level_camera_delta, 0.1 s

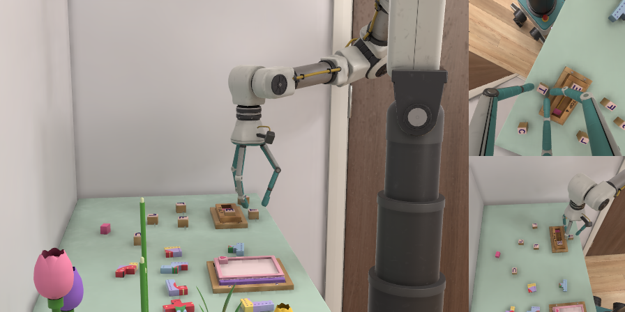R 34 424 1537, 0 100 0, -100 0 -9, 30, tips 0 -38 200, 12 7 200, -11 6 199. Base. Camera 466, 0 20 98, 100 0 0

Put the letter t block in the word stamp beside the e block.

R499509499500499500501t500499500i500500500m500500500 B500500500
